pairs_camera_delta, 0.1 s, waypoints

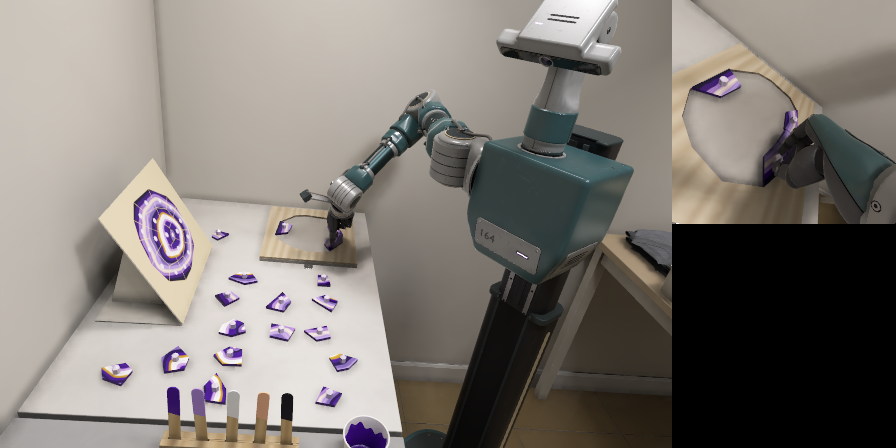R -11 42 1364, -11 88 47, 2 -47 88, 5, tips 15 33 124, 16 60 125, 6 45 63, -10 43 56, -22 42 51. Base. Camera 1512, 10 -88 -47

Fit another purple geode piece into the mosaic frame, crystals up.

position x=+1 y=-9 z=-3 grip=+3 thumb thumb_x=+0 thumb_y=-1 thumb_z=+0 index index_x=+0 index_y=+1 index_z=+0 middle middle_x=+0 middle_y=+0 middle_z=+0 ring ring_x=+0 ring_y=+0 ring_z=+0 little little_x=+1 little_y=+0 little_z=+0 | base forward=+0 left=+0 turn_left=+0.0
